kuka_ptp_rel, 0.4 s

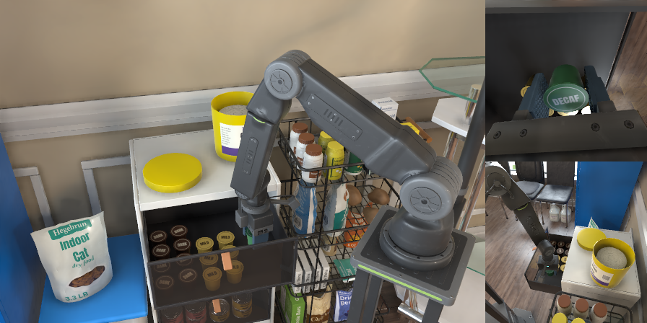R joints -1 58 110 0 12 124, 383 -43 707, 0 0 -100, -83 55 0, 47. Camera -82 735 1553, 45 -70 -56, -84 -54 0

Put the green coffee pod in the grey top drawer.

PTP_REL {A1 -0.01, A2 8.74, A3 -5.35, A4 0.08, A5 -3.39, A6 -0.08}
GRIP(43.0)
